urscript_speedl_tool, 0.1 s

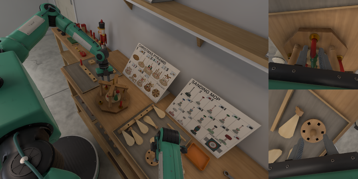R 212 688 177, 2 100 -4, -6 -4 -100, 50. L -109 686 643, 15 94 -30, 89 0 45, 28. Base. Camera 773, 11 74 66, 99 -14 0

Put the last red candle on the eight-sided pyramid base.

speedl(in_tool([0.000, 0.000, 0.000, 0.00, 0.00, 0.00]), a=5) # right
rq_move(138) # right
speedl(in_tool([-0.023, 0.001, -0.123, 0.00, 0.00, 0.00]), a=5) # left
rq_move(191) # left
set_base([0.000, 0.000, 0.00])
